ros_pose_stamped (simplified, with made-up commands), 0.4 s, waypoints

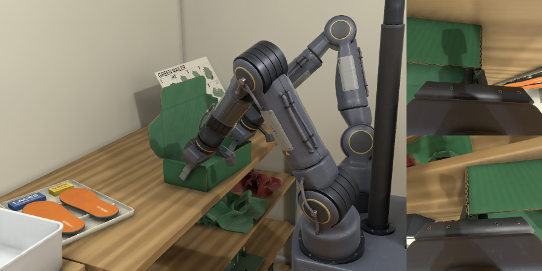R 475 -186 26, 55 -5 -83, 10 99 1, 13. L 503 81 41, 58 -6 -81, 10 99 0, 9. Base. Camera -160 1219 578, 44 -84 -30, -89 -45 -4
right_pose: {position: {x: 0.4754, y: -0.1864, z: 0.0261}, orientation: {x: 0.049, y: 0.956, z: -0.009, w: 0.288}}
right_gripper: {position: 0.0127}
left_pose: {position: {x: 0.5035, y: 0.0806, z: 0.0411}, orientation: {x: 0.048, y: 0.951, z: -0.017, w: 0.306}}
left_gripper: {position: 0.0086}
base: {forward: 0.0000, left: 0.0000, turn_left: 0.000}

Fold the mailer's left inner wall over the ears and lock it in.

right_pose: {position: {x: 0.4772, y: -0.1881, z: 0.0196}, orientation: {x: 0.049, y: 0.952, z: -0.018, w: 0.302}}
right_gripper: {position: 0.0126}
left_pose: {position: {x: 0.5061, y: 0.0813, z: 0.0160}, orientation: {x: 0.046, y: 0.953, z: -0.017, w: 0.299}}
left_gripper: {position: 0.0120}
